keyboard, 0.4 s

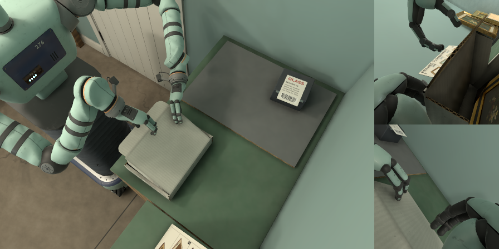R -169 749 354, 10 99 -5, 92 -11 -37, 43, tips 13 12 105, 18 67 105, 3 67 105. L -70 819 424, 13 75 -65, 6 64 76, 43, tips 13 -11 105, 18 -68 105, 3 -67 105. Base. Camera 925, -5 90 43, 100 5 0

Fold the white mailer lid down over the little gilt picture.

R> a3 f39 w5 i2 e1 j5 L> d6 r20 w4 i1 x3 thumb -1 0 -1 index 0 1 0
